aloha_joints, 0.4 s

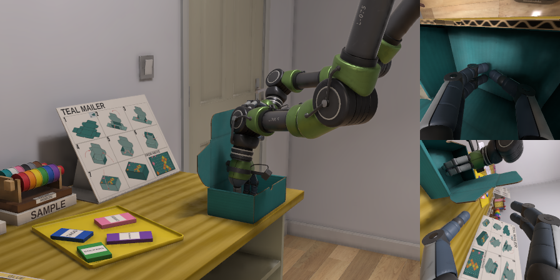R joints 13 31 51 36 -96 -101, 617 -143 202, -1 98 -21, 11 21 97, 72, tips 0 -45 145, 12 44 147, -12 44 147. L joints -21 10 71 -15 -84 -61, 510 33 20, 11 -42 -90, -6 90 -43, 1, tips 0 7 144, 12 -10 147, -12 -10 147. Torso joints 801. Base. Camera -248 1217 478, 59 -78 -20, -80 -60 1
[-0.362, 0.179, 1.238, -0.257, -1.464, -1.063, 0.00, 0.000, 0.007, 0.144, 0.012, -0.010, 0.147, -0.012, -0.010, 0.147, 0.221, 0.548, 0.884, 0.623, -1.672, -1.755, 0.57, 0.000, -0.045, 0.145, 0.012, 0.044, 0.147, -0.012, 0.044, 0.147, 0.801, 0.000, 0.000, 0.000]

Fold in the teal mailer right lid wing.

[-0.359, 0.183, 1.203, -0.267, -1.442, -1.058, 0.30, 0.000, 0.044, 0.151, 0.012, -0.010, 0.147, -0.012, -0.010, 0.147, 0.168, 0.530, 0.909, 0.650, -1.687, -1.638, 0.58, 0.000, -0.046, 0.145, 0.012, 0.044, 0.147, -0.012, 0.044, 0.146, 0.800, 0.000, 0.000, 0.000]
